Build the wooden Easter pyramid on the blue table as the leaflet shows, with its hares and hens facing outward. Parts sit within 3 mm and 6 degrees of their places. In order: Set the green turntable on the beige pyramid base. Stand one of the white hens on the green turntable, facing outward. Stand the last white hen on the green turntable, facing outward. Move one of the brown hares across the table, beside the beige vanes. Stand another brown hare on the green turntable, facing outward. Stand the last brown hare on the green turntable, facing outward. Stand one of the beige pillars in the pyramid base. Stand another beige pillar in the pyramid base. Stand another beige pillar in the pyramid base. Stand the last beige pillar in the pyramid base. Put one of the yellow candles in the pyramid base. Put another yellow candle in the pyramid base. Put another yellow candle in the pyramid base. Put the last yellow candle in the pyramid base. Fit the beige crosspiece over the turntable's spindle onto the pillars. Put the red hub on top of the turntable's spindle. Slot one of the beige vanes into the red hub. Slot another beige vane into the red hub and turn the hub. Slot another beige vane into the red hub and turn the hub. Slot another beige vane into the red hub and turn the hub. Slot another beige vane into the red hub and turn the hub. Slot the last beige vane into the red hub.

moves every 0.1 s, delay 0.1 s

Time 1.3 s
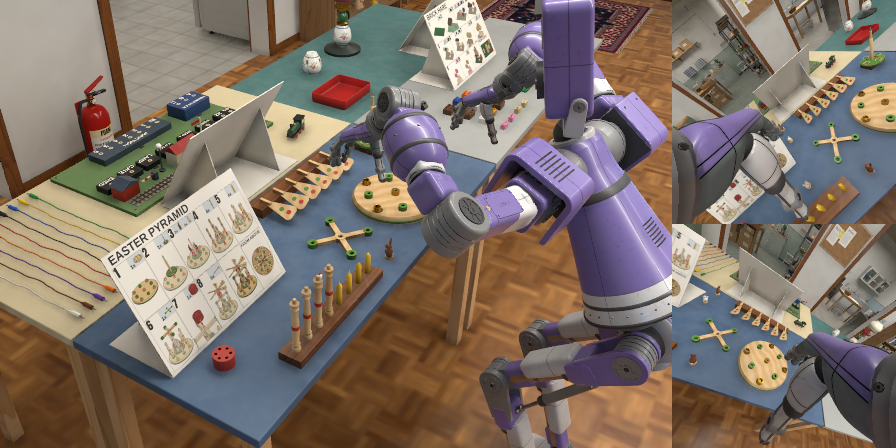C536 R587714648500600500426500568096t515488623i521606624m504606625r487607622e642667697 L515707594500600500573500432096t515512623i521394624m504394625r487393622e553687510

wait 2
R499500499498501501500
R497500498494502502500
R494499498490503504500
R492498497487504506500
R490497497483505507500e505519513
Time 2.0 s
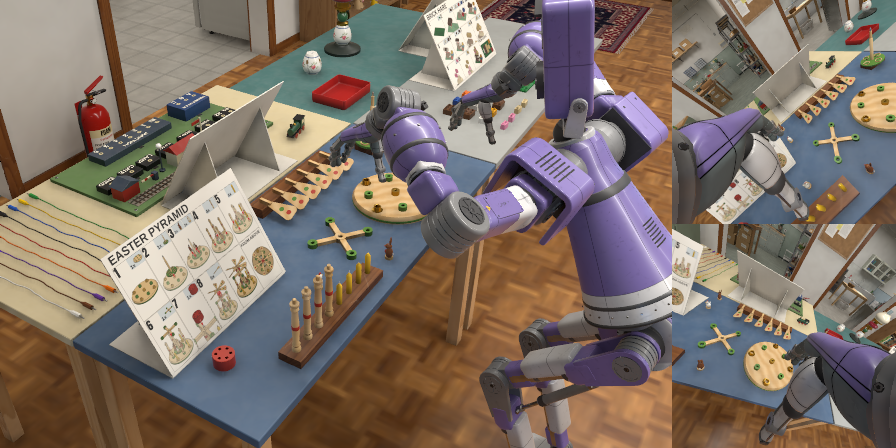C536 R585714647496599490429504570096t515488623i521606624m504606625r487607622e642669699 L515707594500600500573500432096t515512623i521394624m504394625r487393622e553687510

R489496497479507509500e507525516
R487494499476509510500e510527517
R485491502473511511500e513528516
R483488506469514511500e517534519
R483486512466516512500e520537517
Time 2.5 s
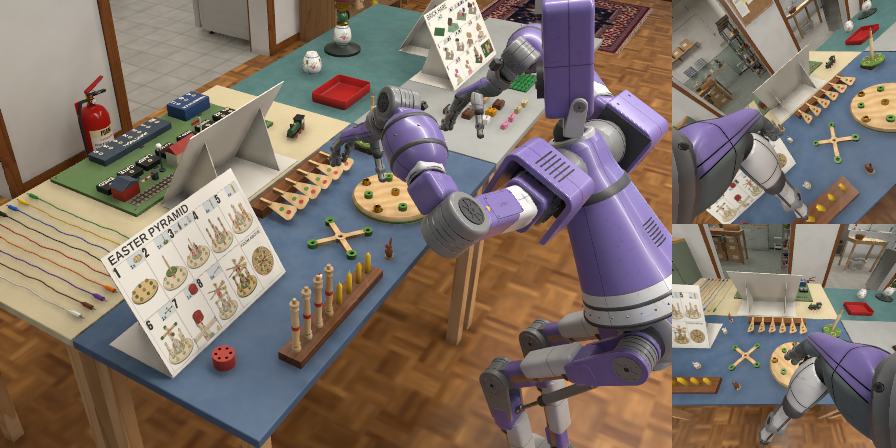C536 R577710645476585454438523575096t515488623i521606624m504606625r487607622e647680707 L515707594500600500573500432096t515512623i521394624m504394625r487393622e553687510

R483483518465518512500e523538516
R484481526463520513500e528539514
R486481536462521513500e533540511
R489481547460523513500e537541508
R494482557460525513500e543539505
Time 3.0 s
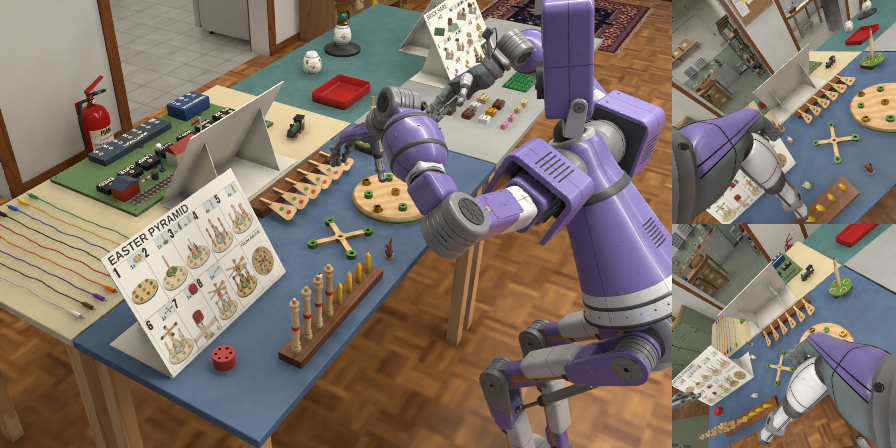C536 R568699657440535428454559567096t515488623i521606624m504606625r487607622e659700714 L515707594500600500573500432096t515512623i521394624m504394625r487393622e553687510

R500485564460526514500e546535500
R507488572462527514500e549531496
R515491575464527514500e549525492
R522494579465527514500e551518488
R530496578468525515500e552511485
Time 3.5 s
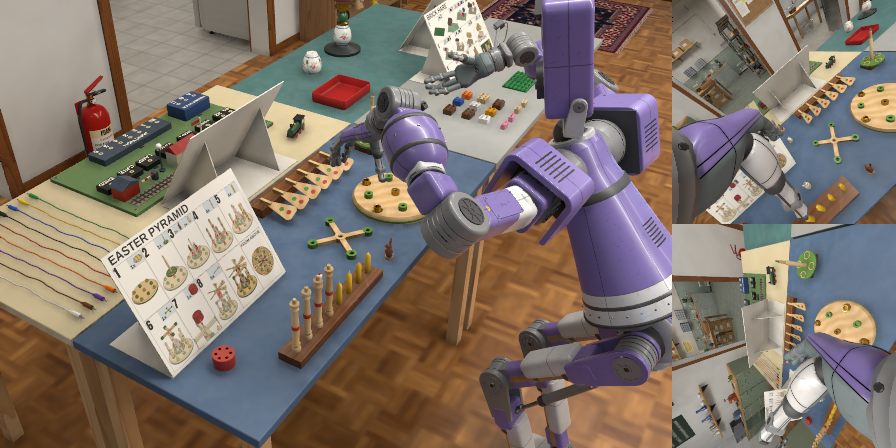C536 R570690693411475461460585535096t515488623i521606624m504606625r487607622e682717714 L515707594500600500573500432096t515512623i521394624m504394625r487393622e553687510

R535496572472523515500e549502483
R539496566476522515500e545495482
R542492559479519515500e544486480
R541490549482516514500e537479481
R537486539485512514500e532471481
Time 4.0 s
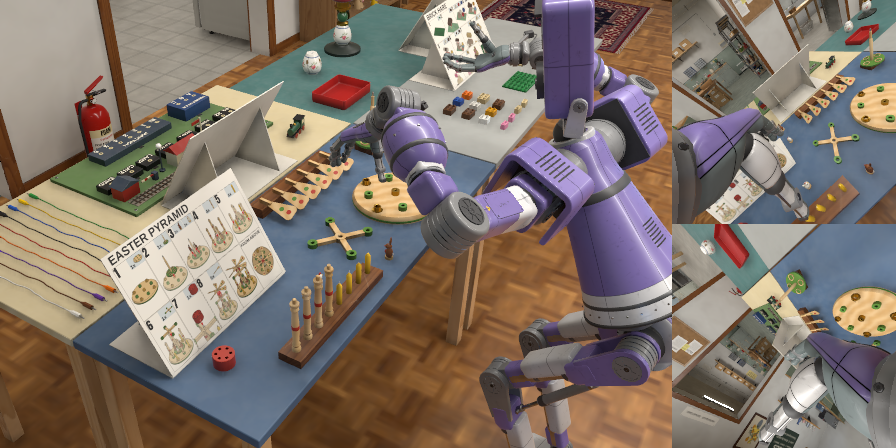C536 R589685730417445513447584513096t515488623i521606624m504606625r487607622e707717705 L515707594500600500573500432096t515512623i521394624m504394625r487393622e553687510

R530484529488508513500e525468483
R523481519490504512500e518462485 Le500499500
R514480510492500510500e511458487
R503481502492496508500e502457491
R496479499491494507500e496458493
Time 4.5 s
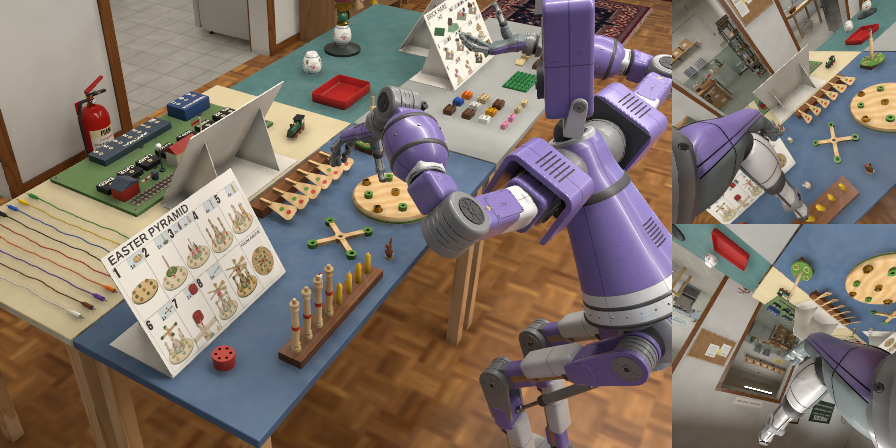C536 R602676742431434531431573503096t515488623i521606624m504606625r487607622e719699697 L515707594500600500573500432096t515512623i521394624m504394625r487393622e553687510

R488479496489492505500e489457495
R481480492487490504500
R474482488486488503500
R468486483486487502500e472463500
R464491479486486501500e470472503
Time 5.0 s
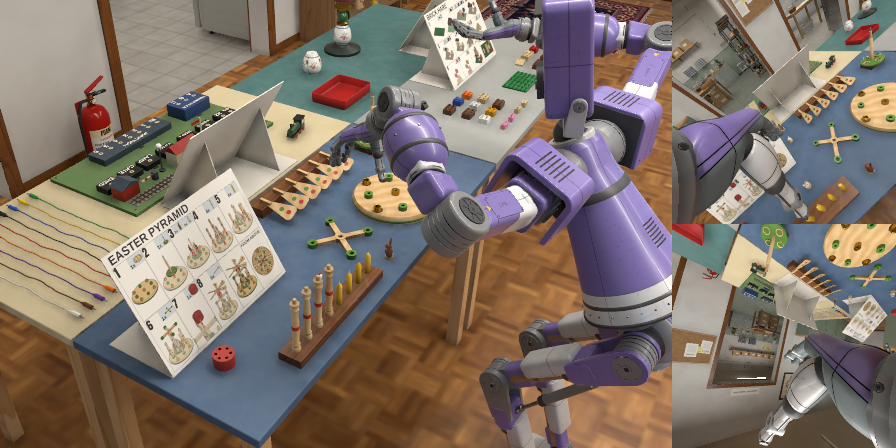C536 R593666738431435533428565476096t515488623i521606624m504606625r487607622e712676694 L515707594500600500573500432096t515512623i521394624m504394625r487393622e553686510

R462495475486485499500e468475503
R463499473487485498500e467477502
R464501472487485498500e467481502
R467504473488486498500e470486503
R471505475489487497500e473490503
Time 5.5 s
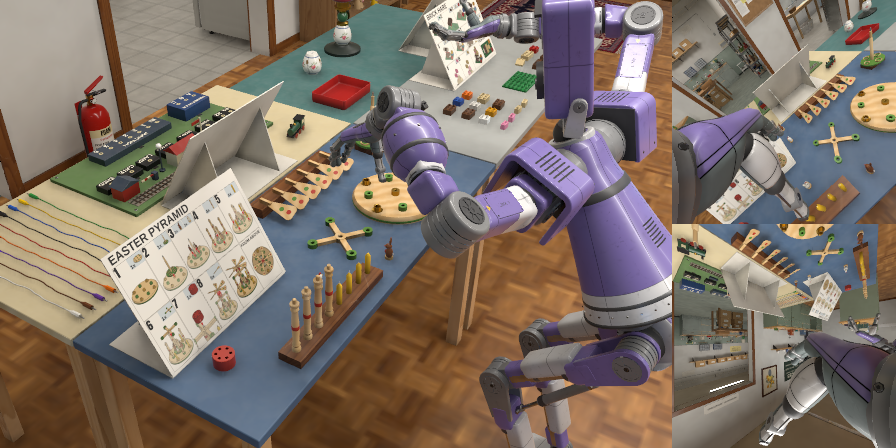C536 R573665724422445529439556444096t515488623i521606624m504606625r487607622e696663695 L515707594500600500573500432096t515512623i521394624m504394625r487393622e553686510

R476505478491489497500
R481505481493491497500
R486504485495493498500
R491503490496496499500
R495502495
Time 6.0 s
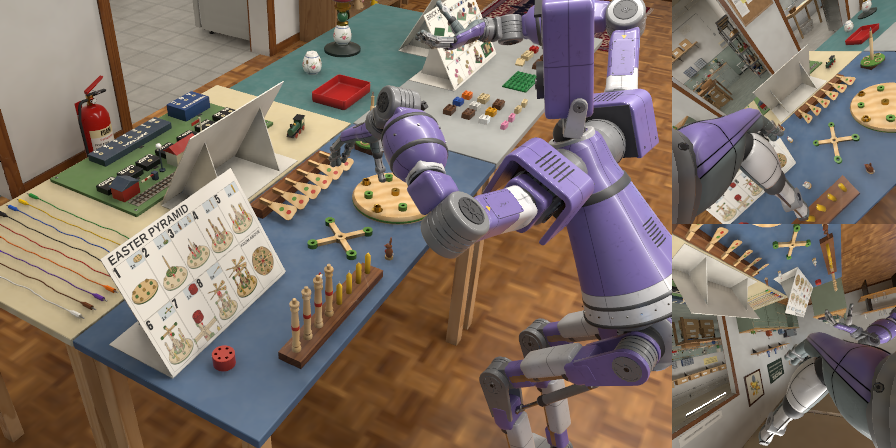C536 R563667714415452523452550427096t515488623i521606624m504606625r487607622e684659696 L515707594500600500573500432096t515512623i521394624m504394625r487393622e553686510

R499501499499499500500
R500500500
hold
hold
Rm500499500
Ri498500500m500488501r500494501
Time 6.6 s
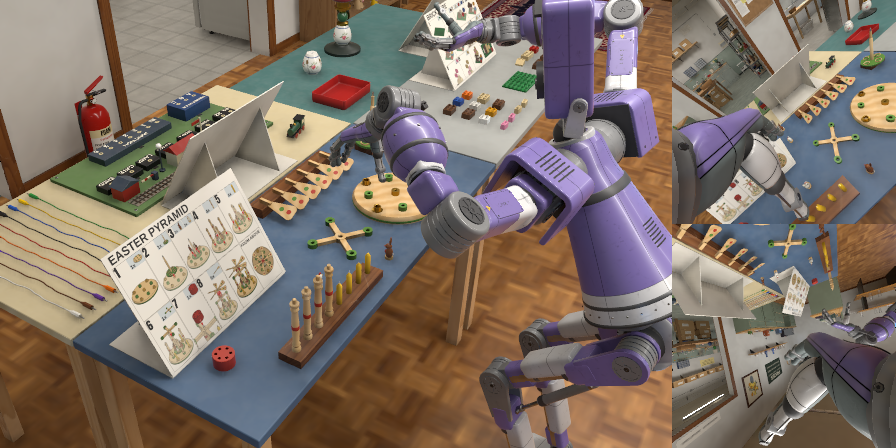C536 R562668713415452522453548426096t515488623i521606624m504606625r487607622e683659696 L515707594500600500573500432096t515512623i521394624m504394625r487393622e553687510

Ri496500500m500457488r500467498
Ri495500500m501443464r502439474
Rm502459455r502447453
Ri498500500m502483468r504474452
Rm501496487r501494475
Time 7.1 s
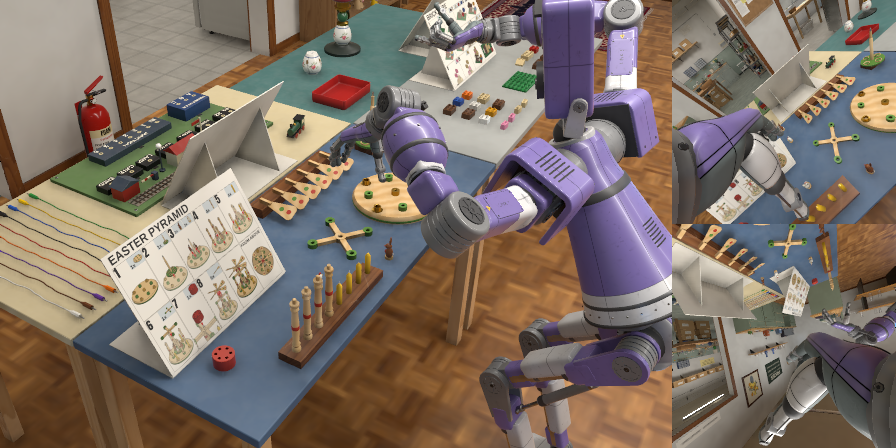C536 R562668713415452522453548426072t515488623i516604624m505546585r490542585e683659696 L515707594500600500573500432096t515512623i521394624m504394625r487393622e553687510

Rm500498493
Rr500500495
Rm500500497 B500500503
B502502513
B504503529
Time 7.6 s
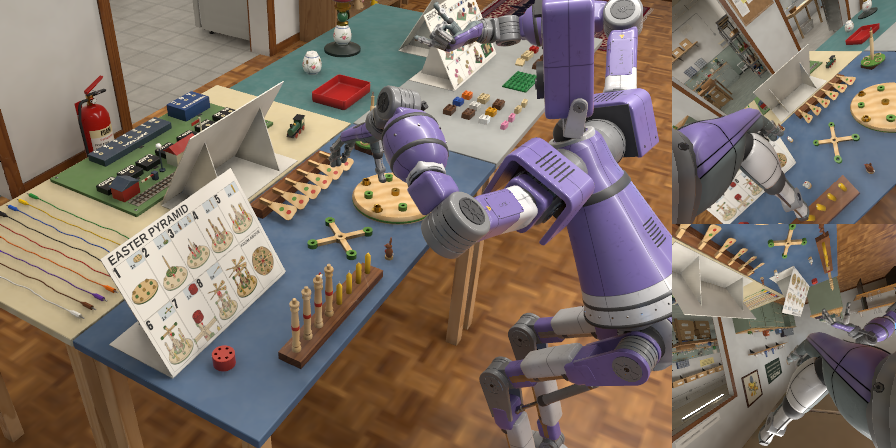C536 R561668713415452522454548426072t515488623i515606624m506543574r490540566e683659696 L515707593500600500574500433096t515512623i521394624m504394625r487393622e554687510

B506505545
B508507558
B509509568
B510509574
B509509575
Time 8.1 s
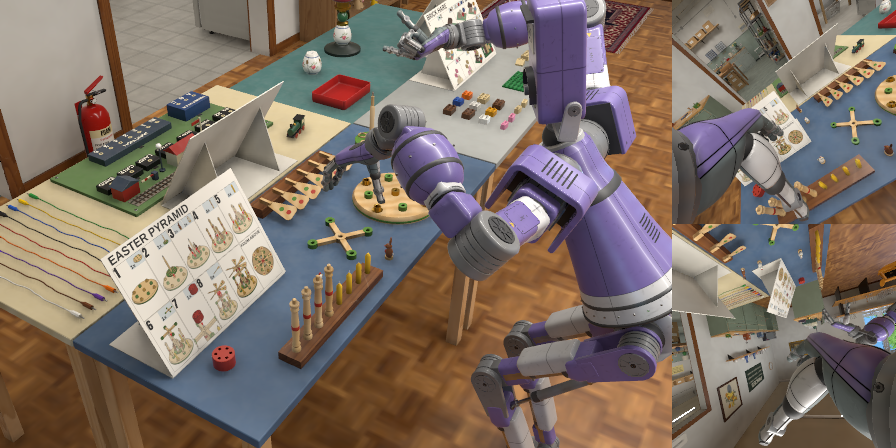C536 R534668694412452506468548418072t515488623i515606624m506544574r490540566e660659700 L511707567500600500585500448096t515512623i521394624m504394625r487393622e563687495

B509508571
B508508565
B507506553
B505505540
B504503525
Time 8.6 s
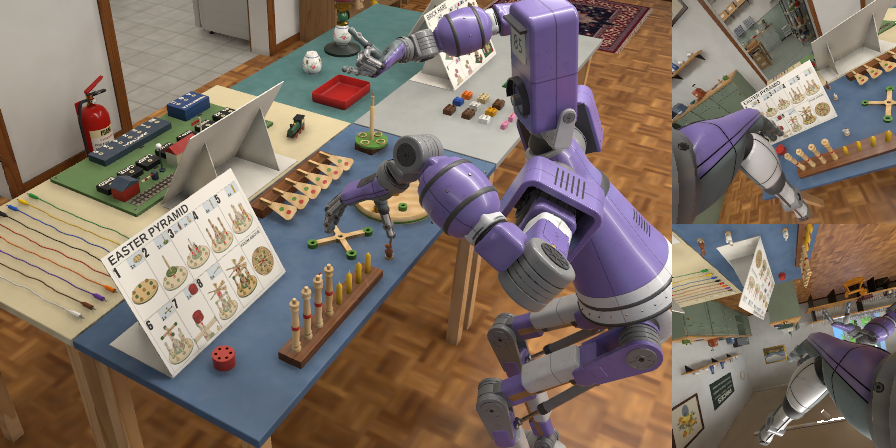C536 R507668664413452486488548413072t515488623i515606624m506544574r490540566e627659698 L514707535500600500595500468096t515512623i521394624m504394625r487393622e582687476

hold
hold
hold
hold
hold
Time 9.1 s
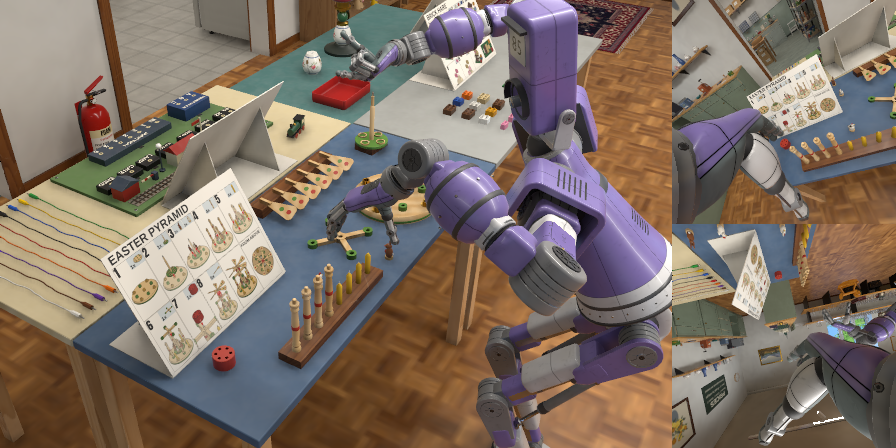C536 R505668660414452483490548413072t515488623i515606624m506544574r490540566e621659697 L515707532500600500596500471096t515512623i521394624m504394625r487393622e586687473

hold
hold
R510503509t500502500i500499500
R520506519t500507502i500493502
R534510531499500500500t500512501i500488501
R543514538498500501500t500514501i500485501
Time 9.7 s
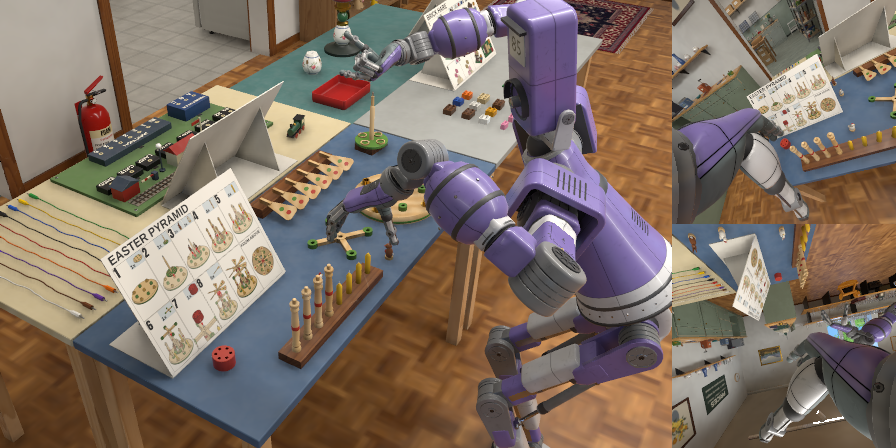C536 R508669663414452483490548413068t515491624i515603624m506544574r490540566e625660699 L514707531500600500596500471096t515512623i521394624m504394625r487393622e586687473

R549519542497501501500t500511500i500488500
R550523543495502501500t500510500i500488500
R548528539492503501500t500511500i500488500
R545534534489505502500t500511500i500490500
R541539530483508504500t500509500i500495500e536529503
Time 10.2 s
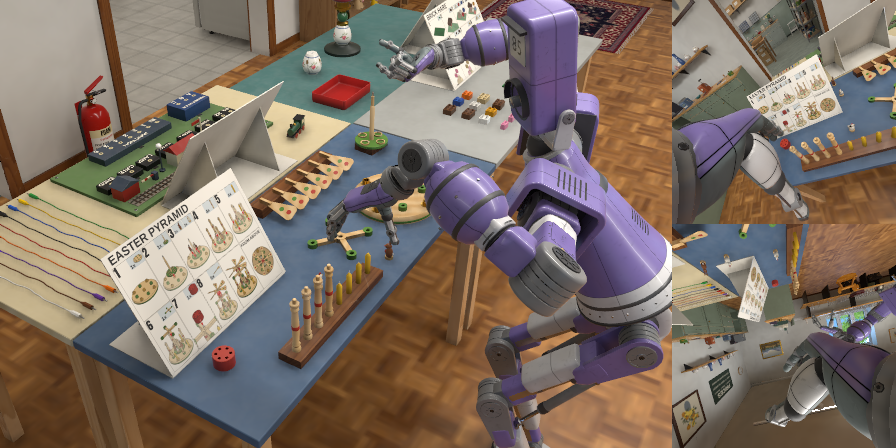C536 R533679684414450490487541410037t515510625i515580625m506544574r490540566e650673706 L515707532500600500596500471096t515512623i521394624m504394625r487393622e585687473

R537543529477510505500t500501499i500496499e526523501
R528541528472512506500t500512498i501484497m500500498r500500498
R520536526468513508500t500501500i499500500m501500500r500500501
R512528526466512510500t500508499i500496500m500500499r500500499
R509525529464511511500t500496500i499508501m500500501r500500501
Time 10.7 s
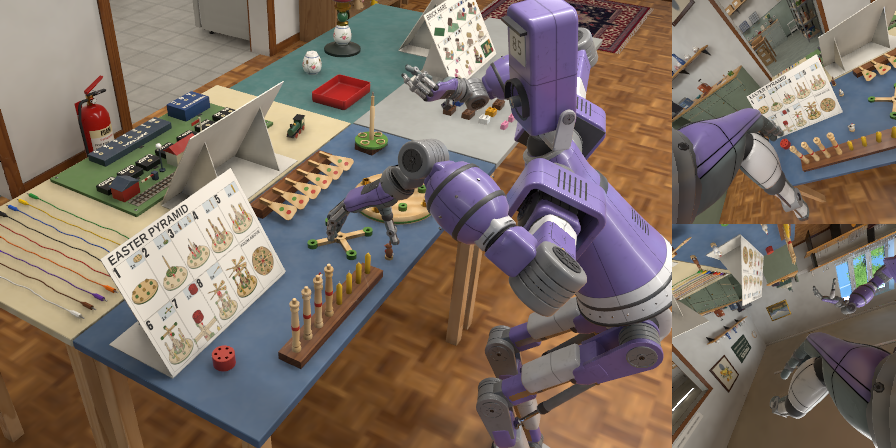C536 R549698699420445526469500405018t515522624i516567624m506543573r490540565e661686708 L515707532500600500596500471096t515512623i521394624m504394625r487393622e586687473

R507519530465509511500
R506516531466507512500
R505515533466506513500t500498501
R504516537465506514500
R504517539464506514500
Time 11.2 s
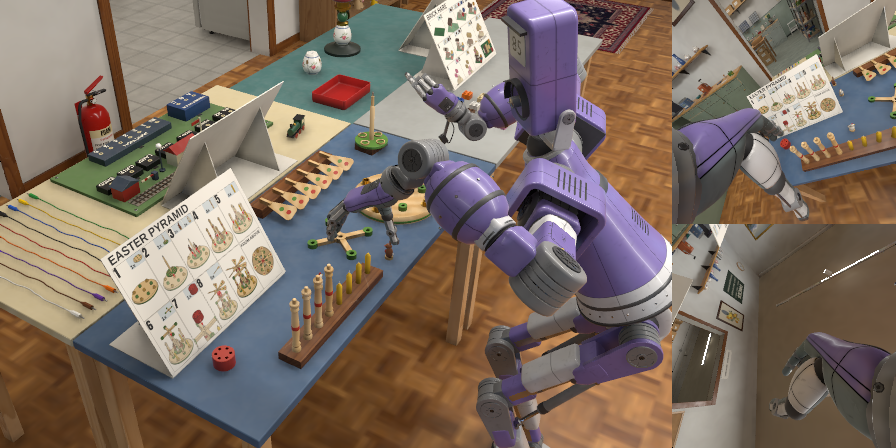C536 R554709716436461566463440429026t515519624i515575625m506543574r490540566e657701712 L515707532500600500596500471096t515512623i521394624m504394625r487393622e586687473

R503518539465505514500
R502521539465504514500
R501523540466504514500
R499525540466504513500
R496528540465504513500
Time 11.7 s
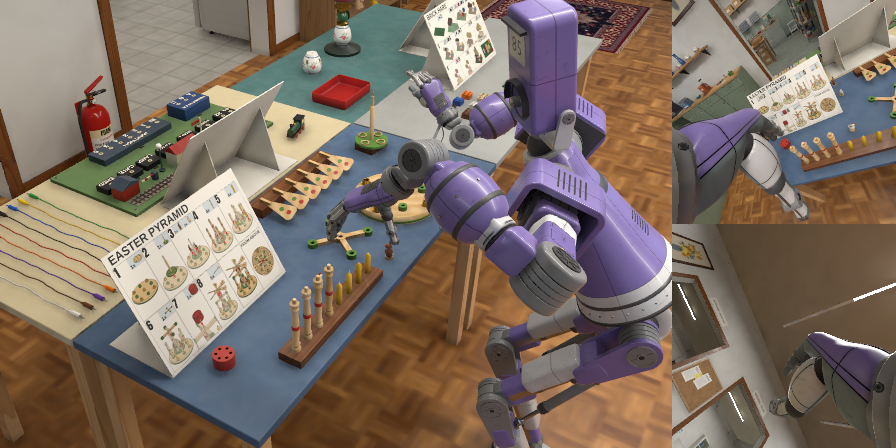C536 R555720737447495585479404481026t515518625i515575625m506543574r490540566e652712714 L515707532500600500596500471096t515512623i521394624m504394625r487393622e586687473

R493531538464504512500
R491535537462504511500
R489535533462504510500
R487535530464504508500
R485535526464503506500
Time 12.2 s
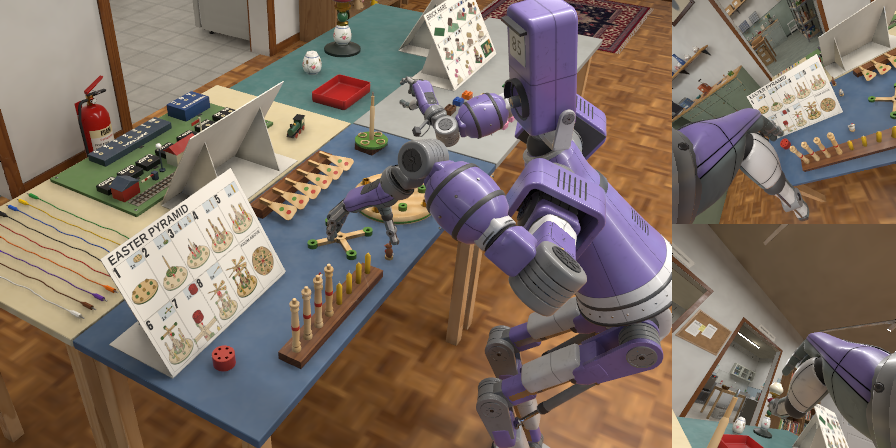C536 R551739755450538578500410544026t515518625i515575625m506543574r490540566e646719714 L515707532500600500596500471096t515512623i521394624m504394625r487393622e586687473

R483534523463503505500
R481531520462504504500e483505501
R481528516463504502500e482507500
R482521513465503500500e477506500
R483518511465504499500
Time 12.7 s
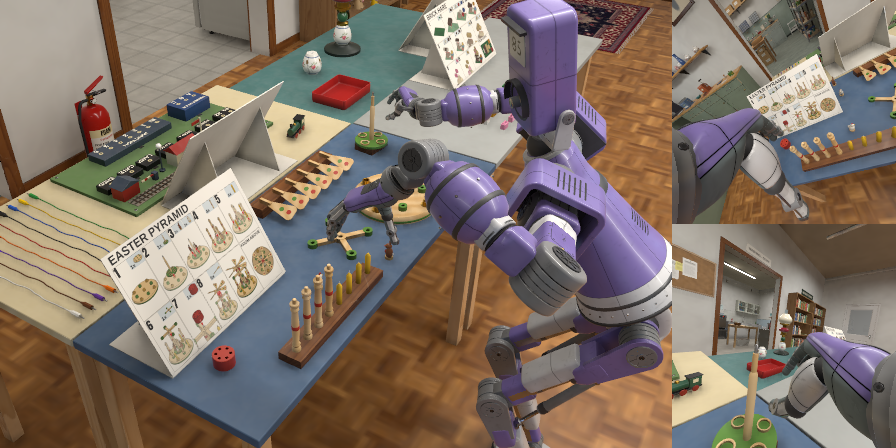C536 R542757765450574545510454588026t515518625i515575625m506543574r490540566e639723714 L515707532500600500596500471096t515512623i521394624m504394625r487393622e586687473

R487509508471504498500
R491505505478503497500
R496501503489501498500
hold
hold
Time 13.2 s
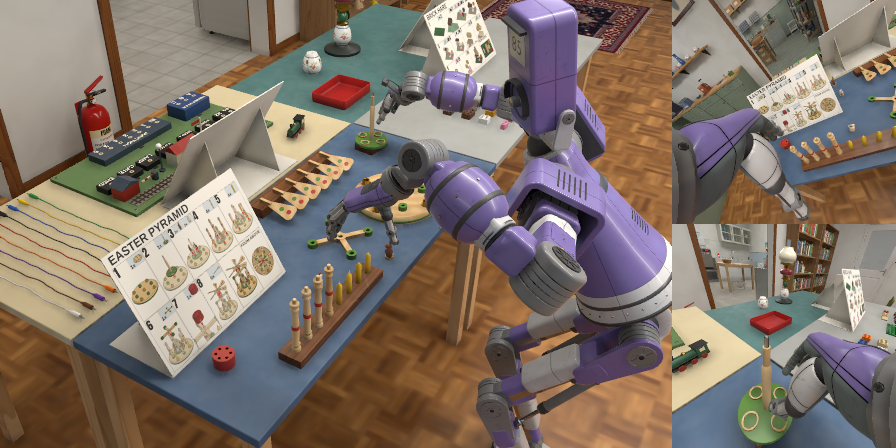C536 R536763767454588510514496599026t515518625i515575625m506543574r490540566e627726714 L515707532500600500596500471096t515512623i521394624m504394625r487393622e586687473

hold
hold
R496510501500501500500t500504500i500498500
R491520502t500506500i500496500
R487526502499501500500t500506499i500496500
R488522503500501500500t500505500i500496500
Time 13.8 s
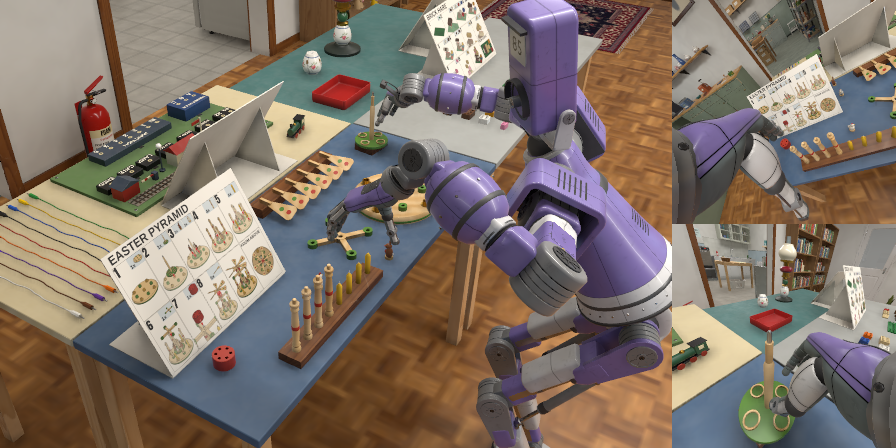C536 R535767768454588510515496599022t515522625i515573625m506543574r490540566e625728713 L515707531500600500596500471096t515512623i521394624m504394625r487393622e586687473

R491516502t500504500i500496500
R495510501t500503500i500496500
R498505501t500504500i500496500
Rt500504500i500496500
Rt500504500i500496500
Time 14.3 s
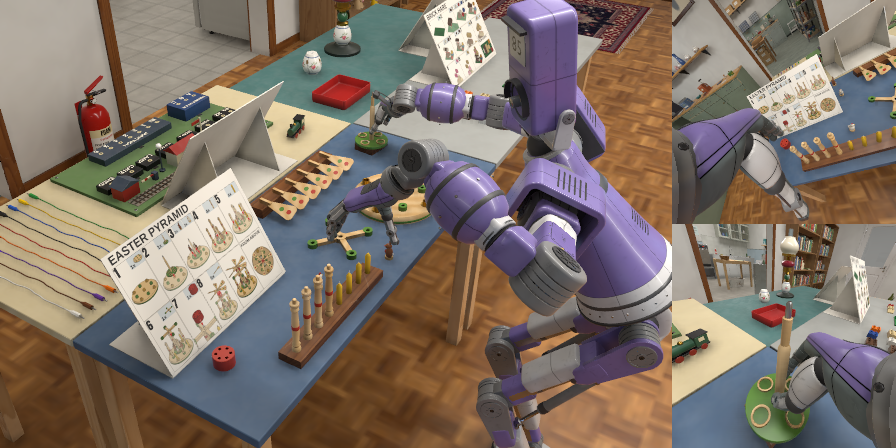C536 R531774769454588510515496599012t515528624i515567625m506543574r490540566e620732711 L515707532500600500596500471096t515512623i521394624m504394625r487393622e586687473

Rt499504500i500495500
Rt499505500i500495500
R500500500t500499500i501495500
Ri500495500
Rt500501500i500498500
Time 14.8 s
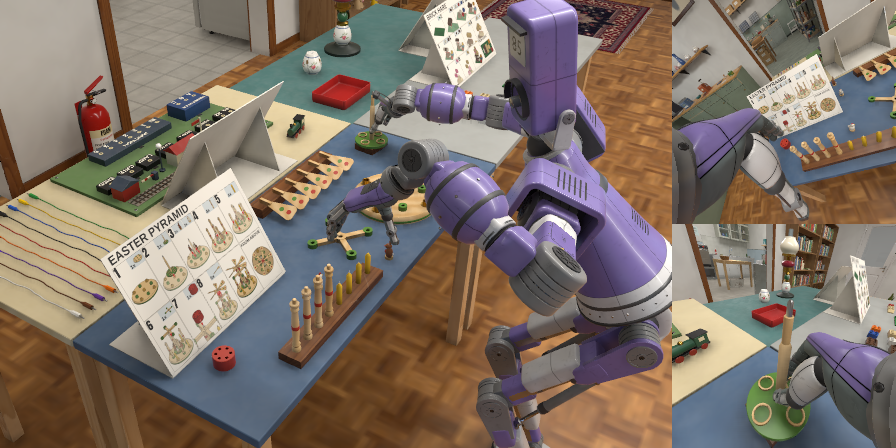C536 R531774769454588511515496599005t515532625i516561626m506543574r490540566e620732711 L515707532500600500596500471096t515512623i521394624m504394625r487393622e586687473

Rt501508498i501496498
R500498500t501512497i501493497m500500497r500500497
R500491500t501513496i502490496
R500482500500499500500m500500497r500500497
R501482498500493500500i502489496m500500497r500500497
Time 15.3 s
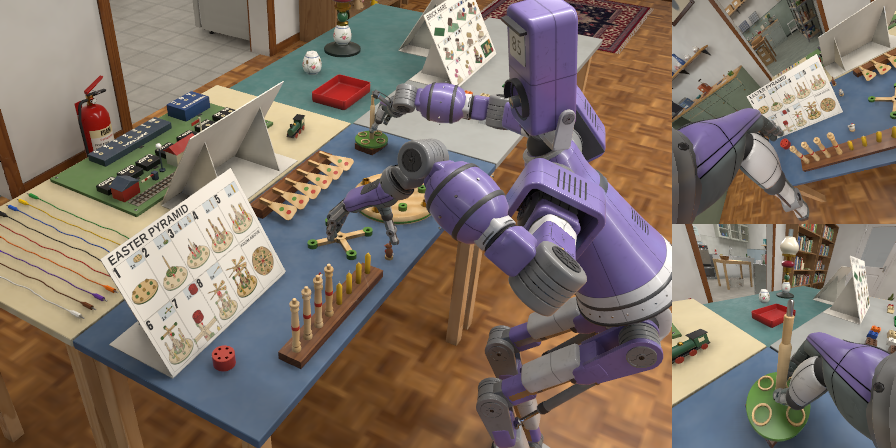C536 R531773769454588511515496599002t515534624i516559625m507544572r490540563e620731711 L515707532500600500596500471096t515512623i521394624m504394625r487393622e586687473

R501486495500486500500m500500497
R503490487500479500500m500500497r500500497
R504490478500474500500
R506489466500472500500m500500497r500501497
R507489456499471500500
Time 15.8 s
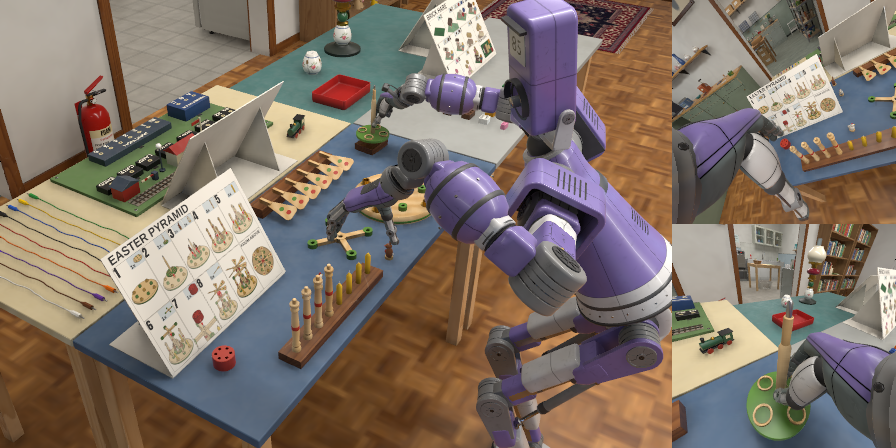C536 R532766763453588498489496599002t515534624i516559625m507544568r490540559e629727714 L515707532500600500596500471096t515512623i521394624m504394625r487393622e586687473

R508491448499472500500t502511497i501490497m500500497r500501498
R508492444499473500500
R509493440499473500500
R509493439499474500500m500501498r500501499
R509495439499474500500
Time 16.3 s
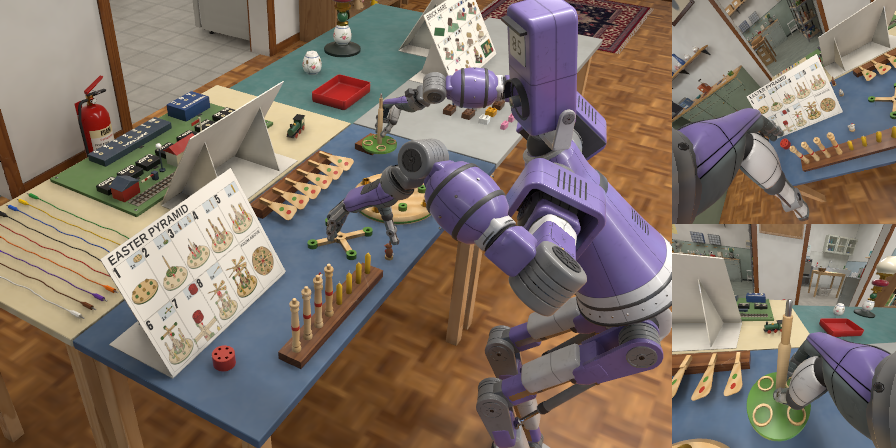C536 R536762736460588477444496583002t515534624i516559625m507544564r490542557e644717715 L515707532500600500596500471096t515512623i521394624m504394625r487393622e586687473

R508496440499474500500
R508496441499473500500
R507497444499473500500
R506499448499471500500
R505501455499471500500
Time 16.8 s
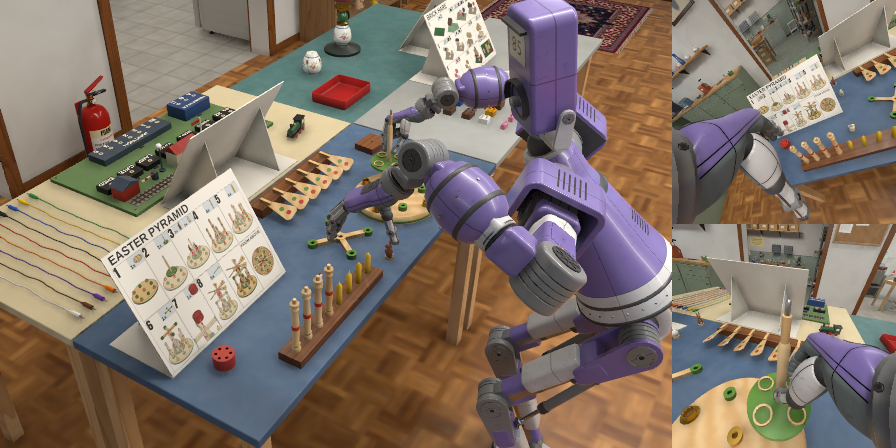C536 R541760706474588461413496549003t515534624i516559625m507545562r490543556e649710715 L515707532500600500596500471096t515512623i521394624m504394625r487393622e586687473

R503504466499471500500
R501506477499473500500e485514502
R500508488499480500500e486511501
R500509494500487500500e490510500
hold
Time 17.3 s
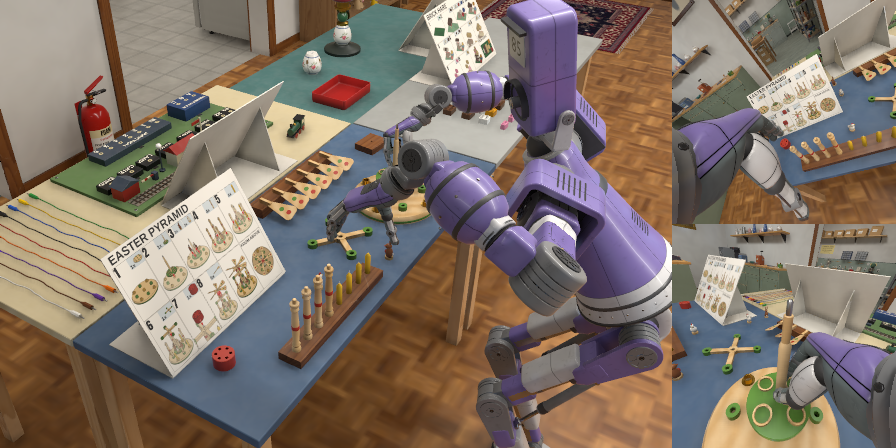C536 R543762690494588453400496505003t515534624i516559625m507545562r490543556e644716715 L515707532500600500596500471096t515512623i521394624m504394625r487393622e586687473

R500503499
hold
hold
R500501501
R501503501499501500500
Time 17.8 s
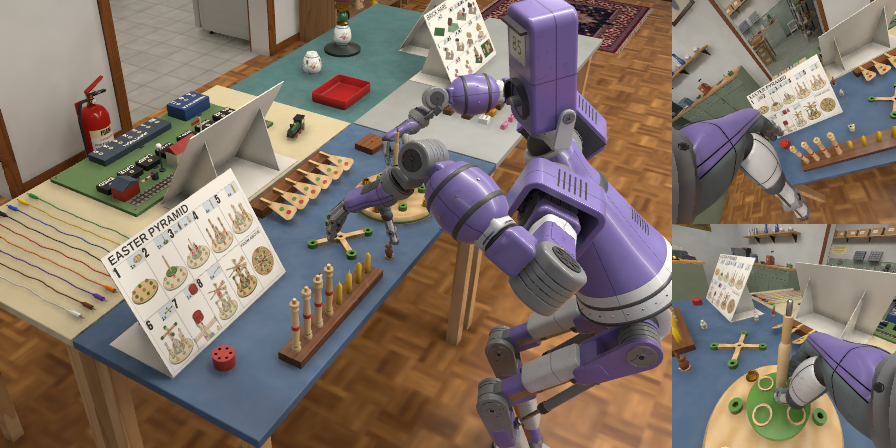C536 R543764689497588453400496500003t515534624i516559625m507545562r490543556e643717715 L515707532500600500596500471096t515512623i521394624m504394625r487393622e586687473

R502505500
R503506500500502500500
R503506500500502500500
R501506500
R500505500
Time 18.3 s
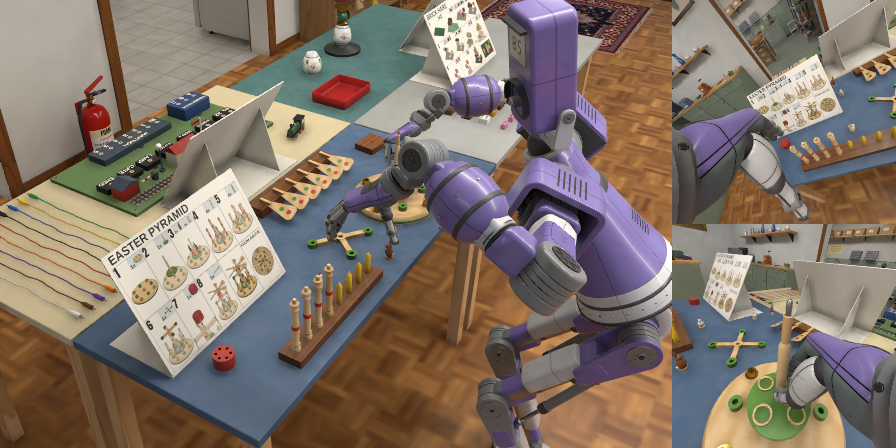C536 R544766689495588453400496503003t515534624i516559625m507545562r490543556e644717715 L515707532500600500596500471096t515512623i521394624m504394625r487393622e586687473

R500504500
R500503500
R500503500
R500503500
R500504500
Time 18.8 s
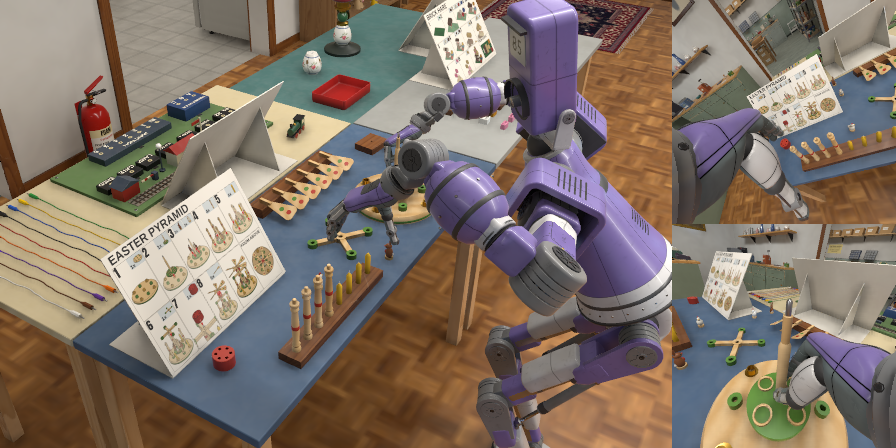C536 R544768689495588452400496503003t515534624i516559625m507545562r490543556e644718715 L515707532500600500596500471096t515512623i521394624m504394625r487393622e586687473

R500505500
R500505500
R500504500
hold
hold
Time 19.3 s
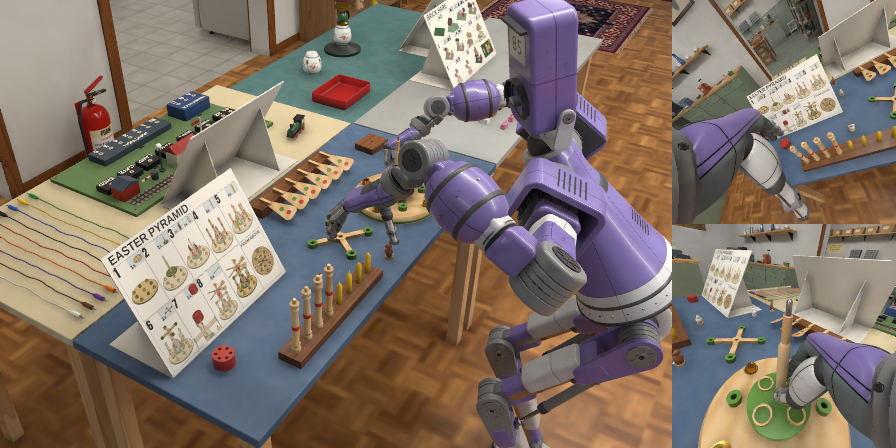C536 R544770689496588452400497503003t515534624i516559625m507545562r490543556e644718715 L515707532500600500596500471096t515512623i521394624m504394625r487393622e586687473

hold
R500501500t501505498i501494498
Rt501500500i500499500
Rt500499500i500501500
Rt500499500i500502500
R500501500t500498500i500502500
R500499501t500497500i500503500
R501491505t500492500i500508500m500499504r500499504
R501480510t500487500i499513500r500499505
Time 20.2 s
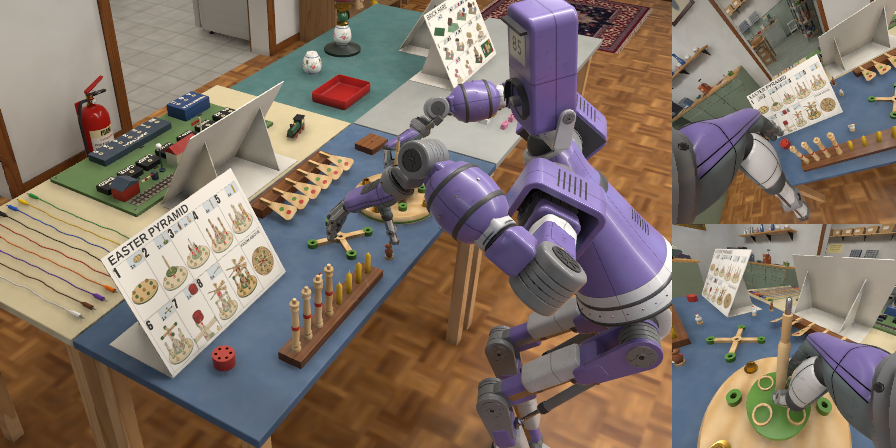C536 R544771689496588452400497503008t515531624i516562625m507545562r490543556e644718715 L515707532500600500596500471096t515512623i521394624m504394625r487393622e586687473

R502466516500501500500t500487500i499514500m500499509r500499505
R502453518501503500500t500491500r500499505
R503447511502504500500i500504500m499500506r500499505
R502448499502505500500
R499458483502506500500
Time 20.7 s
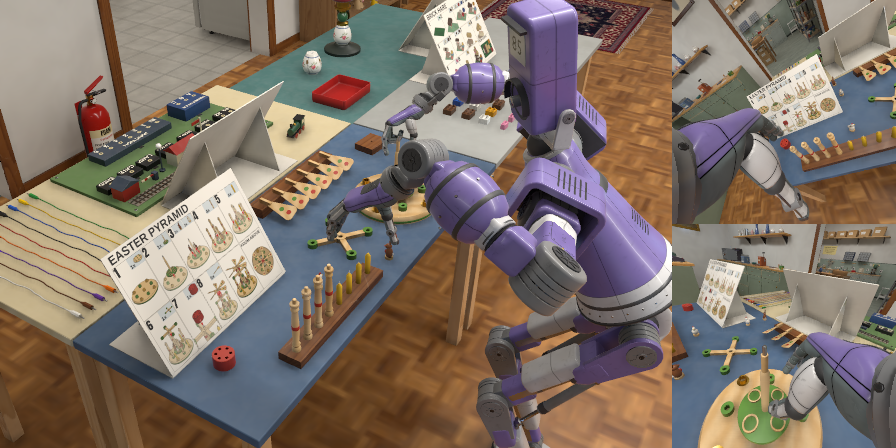C536 R545752696494588454400496506030t515516624i515578625m506543573r490540564e647712715 L515707532500600500596500471096t515512623i521394624m504394625r487393622e585687473

R495466468502506500500m500500501r500500501
R491478453502507500500
R488486442502508499500
R484494435502508499500e456522501
R482500434502507499500
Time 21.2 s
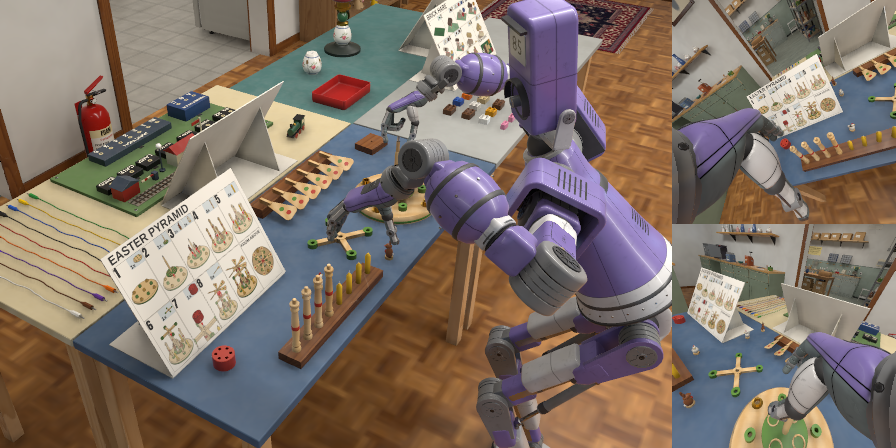C536 R542737679489590459402496518031t515515624i515578625m506543574r490540566e641714715 L515707532500600500596500471096t515512623i521394624m504394625r487393622e586686473

R480505436502507500500
R479509438502507500500
R476513438502508499500
R474516439503508499500
R472518440503508499500
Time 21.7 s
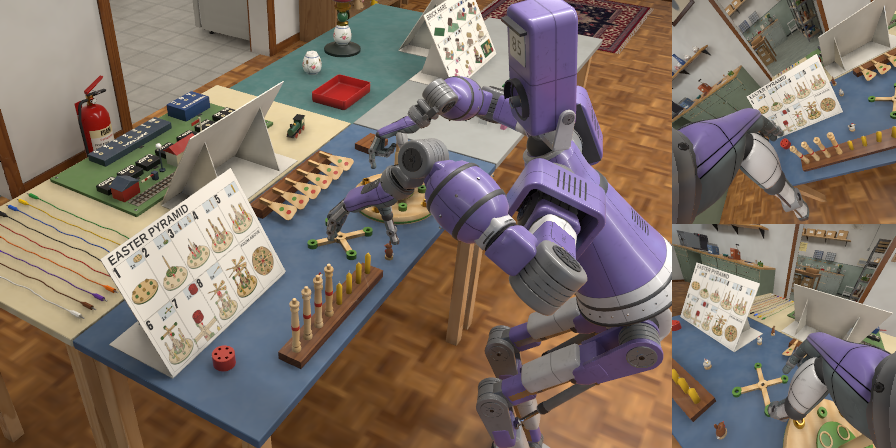C536 R532740646485592464405497530031t515515624i515578625m506543574r490540566e608727709 L515707532500600500596500471096t515512623i521394624m504394625r487393622e586686473

R472520443503508499500e440512455
R470523445503508499500e447510451
R468526446503509499500e453510446
R466529450503510499500e461510445
R464530453503510499500e467508444
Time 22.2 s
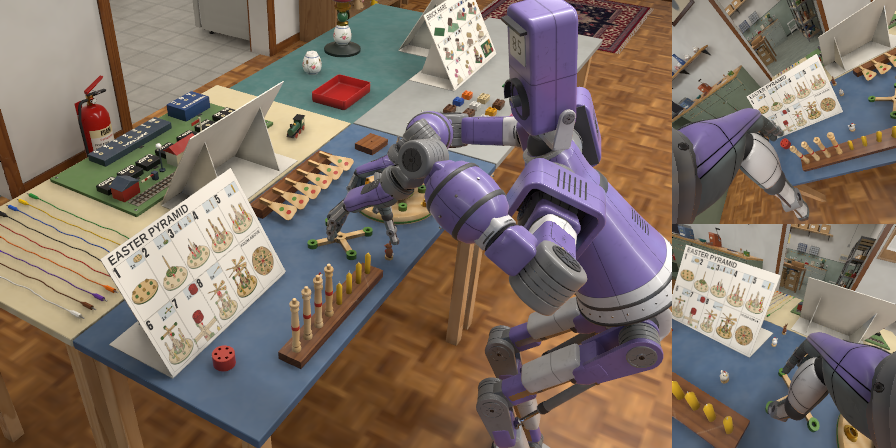C536 R516751617483594471410497544031t515515624i515578625m506543574r490540566e577734684 L515707532500600500596500471096t515512623i521394624m504394625r487393622e586686473

R462532457503511498500e472506442
R460535460504513497500e476504438
R463533468504515497500e481498442
R469529477504515497500e485490449
R479522487503513498500e490488463
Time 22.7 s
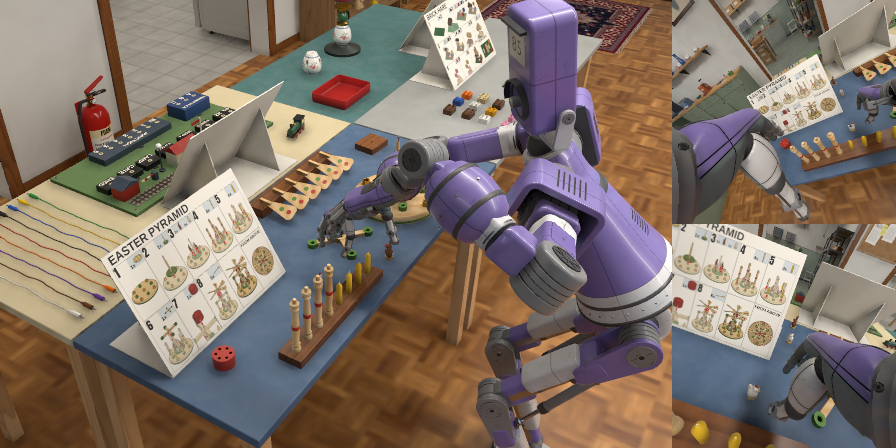C536 R497767596482597482422497562031t515515624i515578625m506543574r490540566e563736654 L515707531500600500596500471096t515512623i521394624m504394625r487393622e586686473

R487515494502510498500e494491475
R495509499501506499500
R498503501
hold
hold
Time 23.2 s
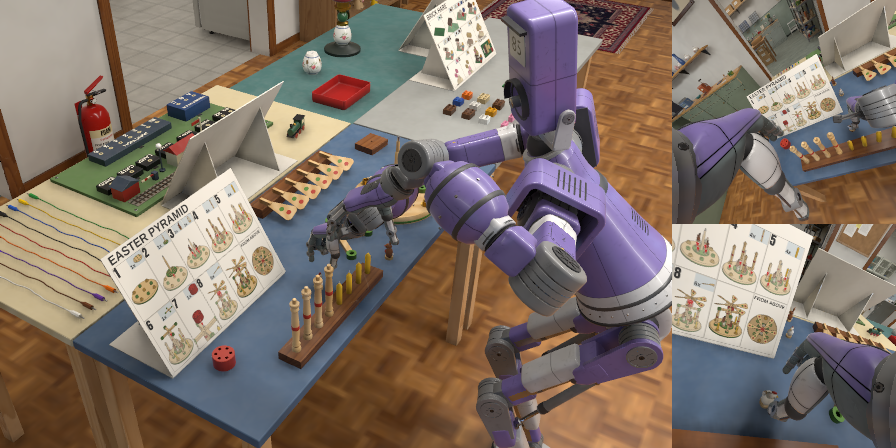C536 R491774592482598488432496573031t515515624i515578625m506543574r490540566e560732642 L515707532500600500596500471096t515512623i521394624m504394625r487393622e586687473

R499511499500498499500t500503500i500497500e500499501
R498522498500497499500t500505500i500495500e500499501
R497527498500497500500t500505500i500495500e501504498
R498525497500498500500t500505500i500495500e502508496
R498519497t500504500i500495500
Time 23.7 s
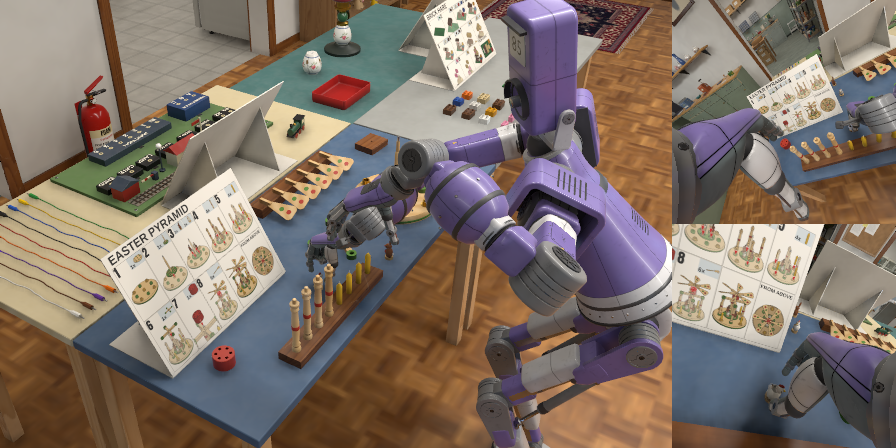C536 R491782592483598488429497570024t515520624i515574626m506543574r490540566e560732642 L515707532500600500596500471096t515512623i521394624m504394625r487393622e586687473

R498511499t500504500i500495500
R499505500t500504500i500494500
Rt500505500i500494500
Rt500505500i500494500
Rt500505500i500494500
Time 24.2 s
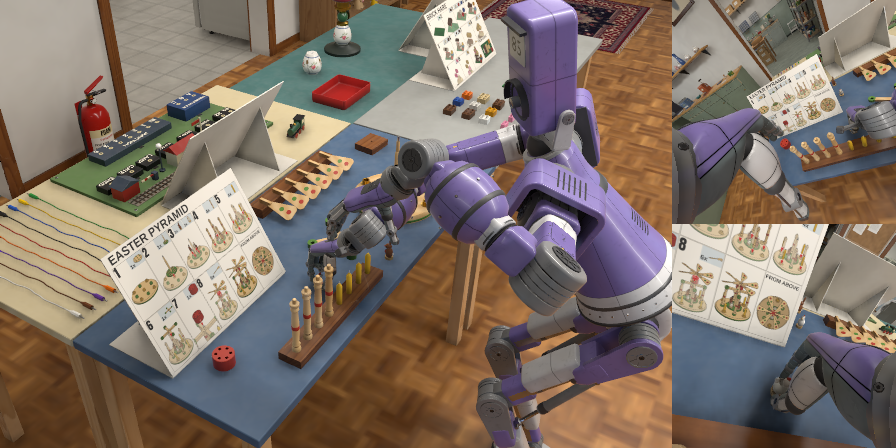C536 R490786591483598488429497570013t515526625i515565626m506543574r490540566e561735640 L515707532500600500596500471096t515512623i521394624m504394625r487393622e586687473

Rt499505500i500494500
Rt500501499i500497499
R500499500500499500500t500505498i501494498m500500499r500500499
R500495501500496500500t501509497i502491497m500500497r500500497
R501489504500492500500t501510498
